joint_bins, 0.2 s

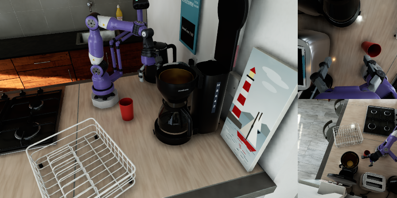R joints -20 -1 106 27 70 23, 278 43 194, 11 -13 -99, -49 -87 6, 82. Camera 712 -659 688, -43 68 -59, 86 51 -4

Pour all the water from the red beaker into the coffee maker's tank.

116 129 141 148 113 148 255
